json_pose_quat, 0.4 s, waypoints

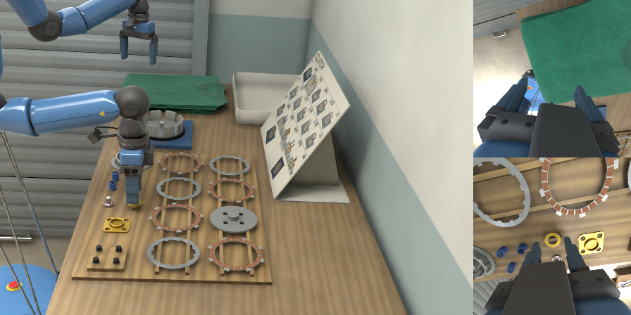R 354 -330 47, 0 0 -100, -36 -93 0, 48. L 553 352 137, 0 0 -100, 72 -70 0, 94. Base. Camera 43 -1519 777, 38 80 -46, 91 -40 7
{"right": {"position": [0.354, -0.330, 0.047], "rotation": [0.000, 0.984, -0.181, 0.002], "gripper": 0.048}, "left": {"position": [0.553, 0.352, 0.137], "rotation": [0.002, -0.921, -0.390, 0.001], "gripper": 0.094}, "base": [0.000, 0.000, 0.000]}

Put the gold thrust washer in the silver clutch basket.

{"right": {"position": [0.356, -0.332, 0.030]}}
